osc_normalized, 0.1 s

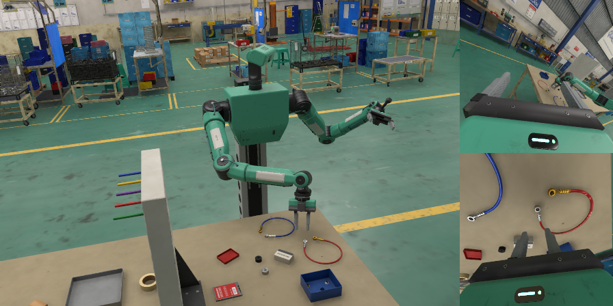R 739 5 869, 33 -13 -94, 46 89 4, 36. L 355 593 1139, 91 -40 -7, -35 -86 38, 110. Base. Camera 2016 -514 1813, -91 16 -39, 20 98 -7

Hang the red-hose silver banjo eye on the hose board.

[0.007, -0.002, -0.001, -0.010, -0.007, 0.003, 0.34, 0.000, 0.000, 0.000, 0.000, 0.000, 0.000, -1.00, 0.000, 0.000, 0.000]
